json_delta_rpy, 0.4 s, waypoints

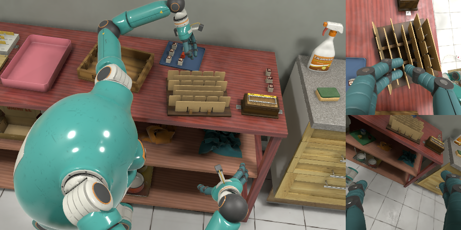R 440 -54 1027, -2 80 -60, 86 32 40, 126, tips 0 -75 146, 12 74 147, -12 74 147. L 309 566 1024, 38 -14 -91, -16 -98 8, 1, tips 0 10 142, 12 -8 144, -12 -8 144. Base. Camera 282 -751 1998, -2 70 -72, 99 9 7

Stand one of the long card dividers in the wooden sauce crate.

{"right": {"position": {"x": -0.1, "y": -0.1, "z": 0.0}}, "left": {"position": {"x": 31.3, "y": 67.4, "z": -72.3}, "rotation": {"roll": 6.1, "pitch": 10.9, "yaw": 17.4}, "grip": 0.10, "thumb": {"thumb_x": 0.0, "thumb_y": 5.0, "thumb_z": 3.5}, "index": {"index_x": 0.0, "index_y": -6.4, "index_z": 2.6}, "middle": {"middle_x": 0.0, "middle_y": -6.4, "middle_z": 2.6}}, "base": {"forward": 0.1, "left": 0.0, "turn_left": 0.0}}
